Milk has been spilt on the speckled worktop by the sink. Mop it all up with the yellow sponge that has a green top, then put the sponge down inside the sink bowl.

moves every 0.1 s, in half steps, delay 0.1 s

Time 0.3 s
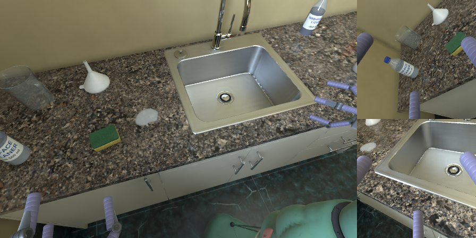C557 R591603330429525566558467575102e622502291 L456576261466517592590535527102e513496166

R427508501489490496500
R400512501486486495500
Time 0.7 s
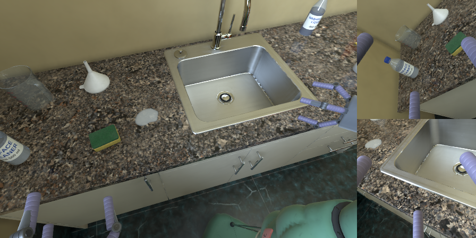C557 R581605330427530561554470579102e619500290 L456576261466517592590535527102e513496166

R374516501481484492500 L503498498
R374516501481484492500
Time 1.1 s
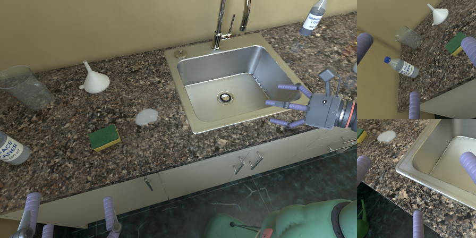C557 R560608331423539551545476586102e614498289 L456576261466517592590535527102e513496166

R367516501480482493500
R364516501480482493500
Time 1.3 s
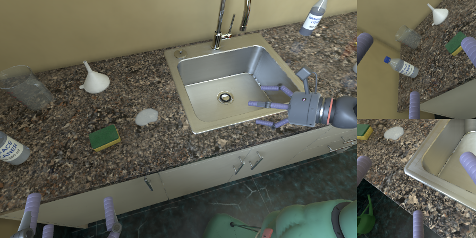C557 R550610332422543545541481589102e613499291 L456576261466517592590535527102e513496166

R363516502480482493500
R362518501480482493500
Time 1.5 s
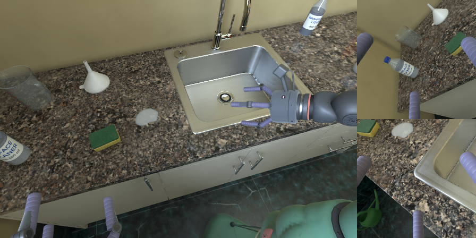C557 R538612332421547538536485592102e610500294 L456576261466517592590535527102e513496166

R363518502478482491500
R363518502478482491500
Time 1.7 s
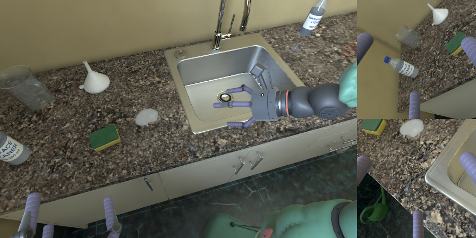C557 R527613332420551531530490595102e606501299 L456576261466517592590535527102e513496166

R361516503480482493500
R363516502480480493500
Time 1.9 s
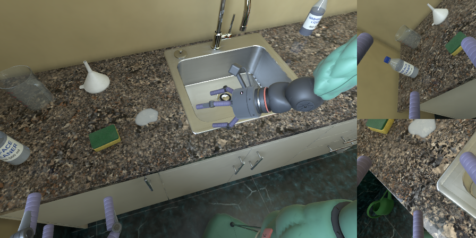C557 R516615333420555524525495597102e600503303 L456576261466517592590535527102e513496166

R363516502480480493500
R364516504480482493500
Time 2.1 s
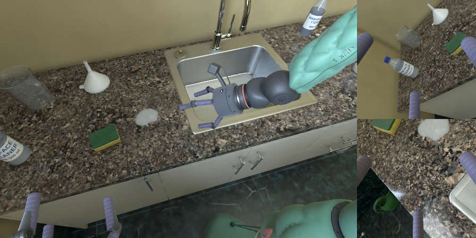C557 R504617333420558516520501598102e593505308 L456576261466517592590535527102e513496166

R362518505480482493500
R362518505480482493500
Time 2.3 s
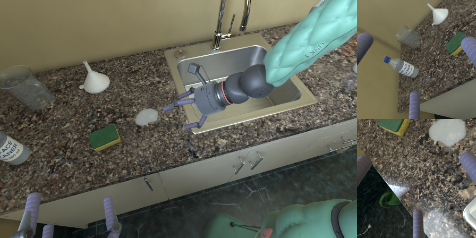C557 R493618333421560508514506599102e585507313 L456576261466517592590535527102e513496166

R362518505480482493500
R364516504480482493500
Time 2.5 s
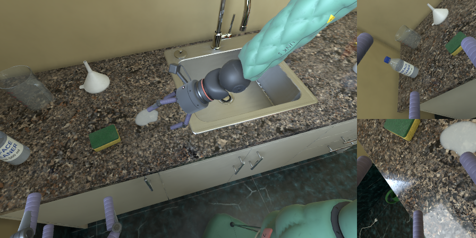C557 R481620334422562500510512599102e576510317 L456576261466517592590535527102e514496166

R364516504478482494500
R364516504478482494500
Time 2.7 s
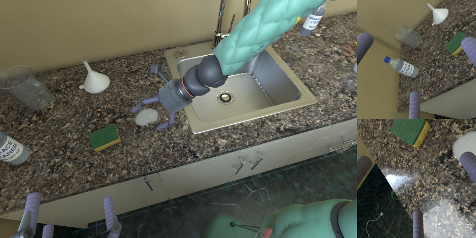C557 R470622334423564492505518598102e567513321 L456576261466517592590535527102e514496166

R362516505480482493500
R367518504481484492500
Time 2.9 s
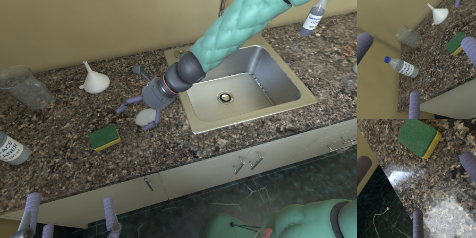C557 R458623334425564484500524597102e559518324 L456576261466517592590535527102e514496166

R375516505482486493500
R391516503484488495500
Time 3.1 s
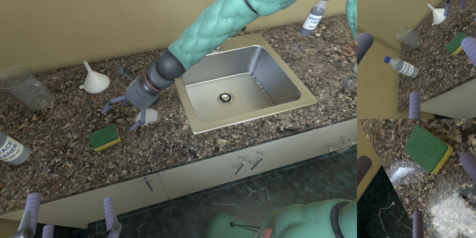C557 R447625335428565476495530595102e550525325 L456576261466517592590535527102e514496166

R420510504488490497500
R448506502492494496500
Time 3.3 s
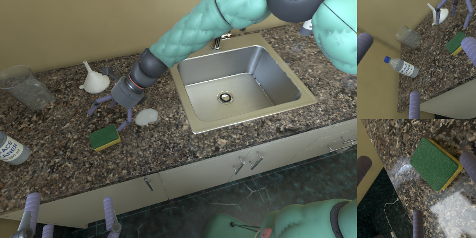C557 R437626335430565470492535594102e543532325 L456576261466517592590535527102e514496166

R476502501496496498500
hold
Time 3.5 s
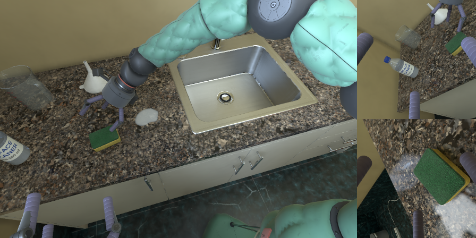C557 R431627335432565466490537592102e539538324 L456576261466517592590535527102e514496166

R500498500
hold
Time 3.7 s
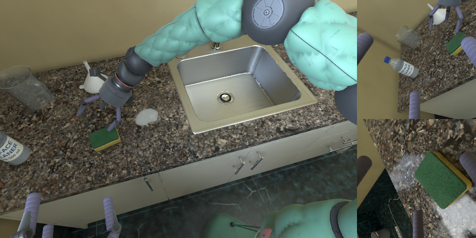C557 R430627335432565466490538592102e537540324 L456576261466517592590535527102e514496166

hold
hold
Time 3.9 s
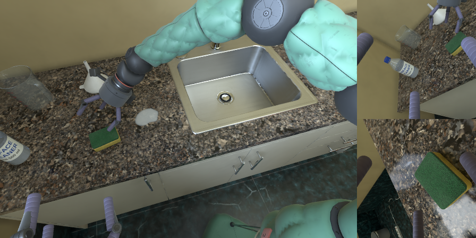C557 R430627335432565465490538592102e537540324 L456576261466517592590535527102e514496166

hold
R504496499
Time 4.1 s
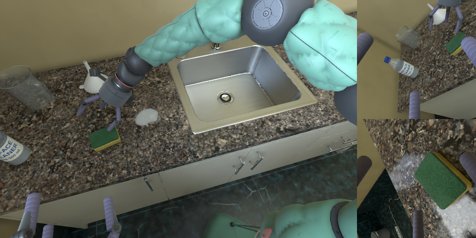C557 R430627335432565465490538592102e537540324 L456576261466517592590535527102e514496166

R506494498
hold
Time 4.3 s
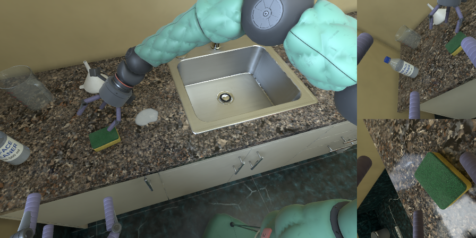C557 R430627335432565465490538592102e537540324 L456576261466517592590535527102e514496166

hold
hold
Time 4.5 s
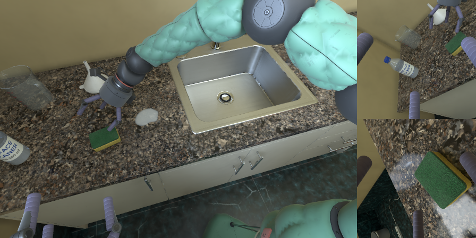C557 R430627335432565466490538592102e538539324 L456576261466517592590535527102e514496166

R500508493
R497522482
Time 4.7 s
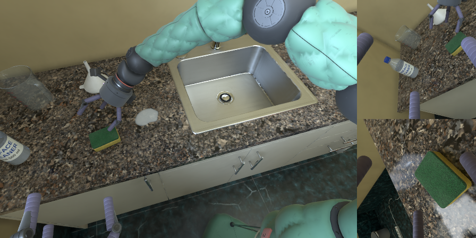C557 R430627335432565466490538592102e538539324 L456576261466517592590535527102e514496166

R493544468
R487562457500502500500
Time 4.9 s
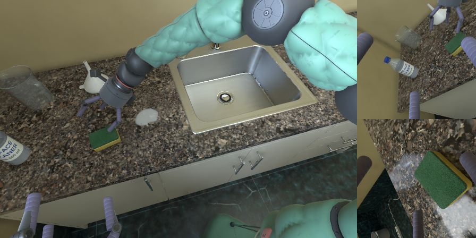C557 R430629335432565465490538592102e537540324 L456576261466517592590535527102e514496166

R484566459
R484564467
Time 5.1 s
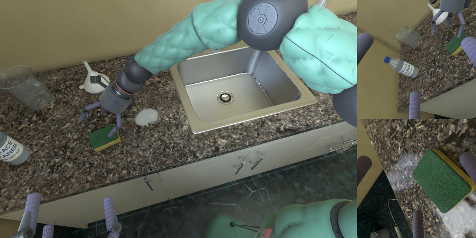C557 R429633331432565466490538592102e536542323 L456576261466517592590535527102e514496166

R486552478
R487540487
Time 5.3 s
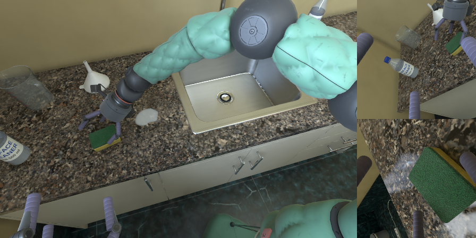C557 R427639328432565466490538592102e533546322 L456576261466517592590535527102e514496166

R492524493
hold
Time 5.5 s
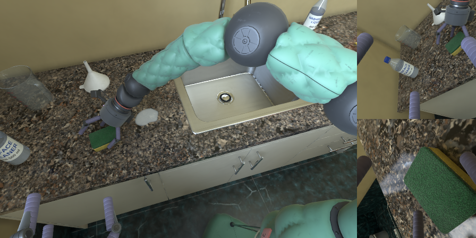C557 R426643327432565466490538592102e532550322 L456576261466517592590535527102e514496166

hold
hold
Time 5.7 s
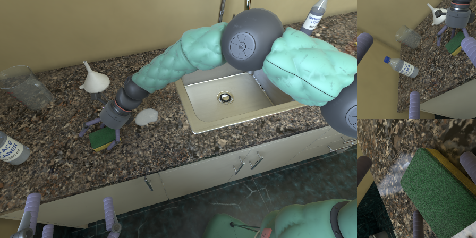C557 R425645327432565466490538592102e531551322 L456576261466517592590535527102e514496166

R502498499501500502460
R502500499500500500460
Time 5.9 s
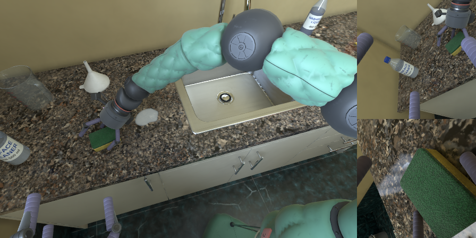C557 R425645327432565466490538592102e531551322 L456576261466517592590535527102e514496166

R502500499500500500460
hold
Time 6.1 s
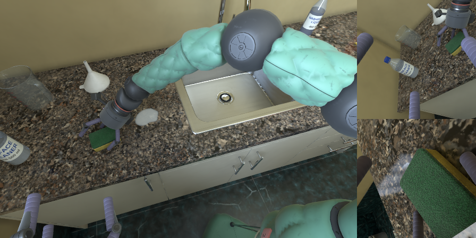C557 R425645327432565466490538592102e531551321 L456576261466517592590535527102e514496166

R504496499500500500460
R504496499500500500472
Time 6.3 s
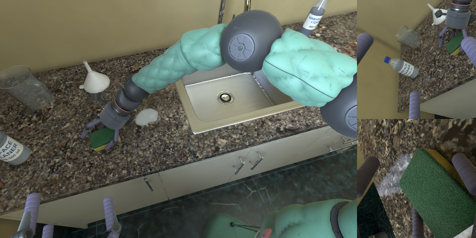C557 R425646327432565466490538592080e531552321 L456576261466517592590535527102e514496166

hold
R503496500
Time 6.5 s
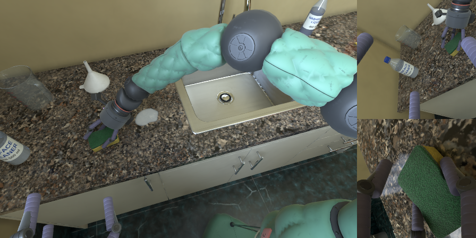C557 R425645327432565466490538592063e531551322 L456576261466517592590535527102e514496166

R507488502
R516478508
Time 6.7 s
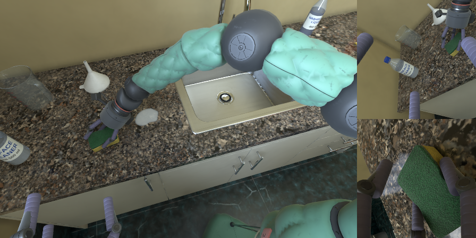C557 R425646327432565466491538592058e531551322 L456576261466517592590535527102e514496166

R533466520501506502500
R554460534500514500500
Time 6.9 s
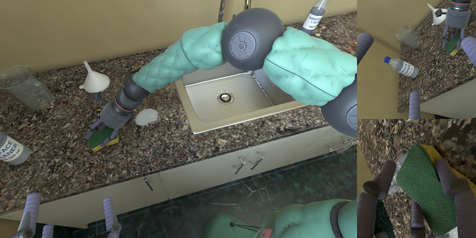C557 R426645327432565466491538592053e532550322 L456576261466517592590535527102e514496166

R575468548500524500500
R588482558502534499500
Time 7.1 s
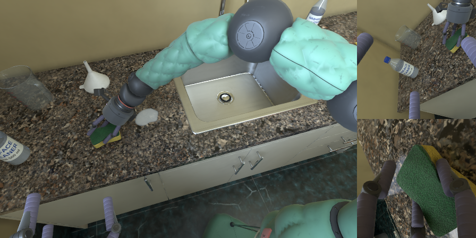C557 R429642329431565468493538592053e534546323 L456576261466517593590535527102e514496166

R594494564500538497500
R594502564500540497500
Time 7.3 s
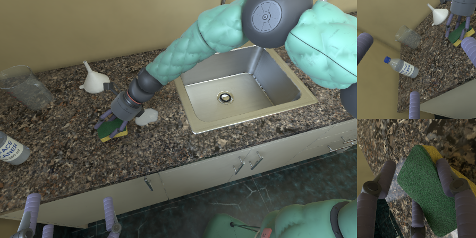C557 R436640334428565474501538593053e540540325 L456576261466517593590535527102e514496166

R587510557500534497500
R574518547500524497500
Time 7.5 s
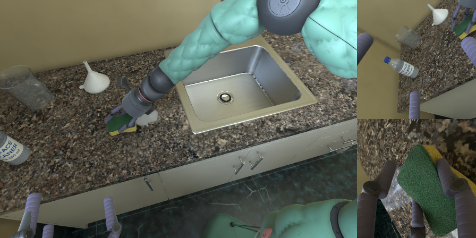C557 R444640340426565483512538592053e545536327 L456576261466517593590535527102e514496166

R556522533502514499500
R537520522
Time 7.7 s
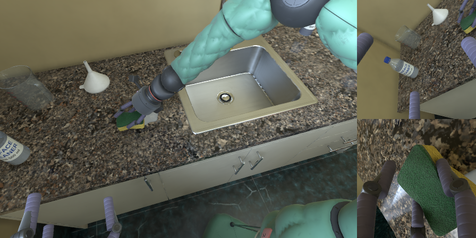C557 R450641344425566489520537591053e549535329 L456576261466517593590535527102e514496166

R520514510
hold
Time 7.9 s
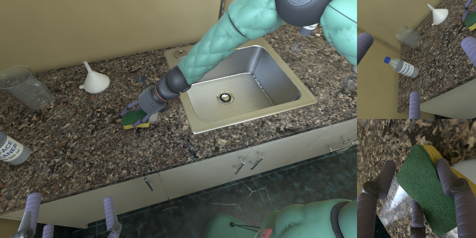C557 R454643346425566491522537590053e551535330 L456576261466517592590535527102e514496166

hold
hold
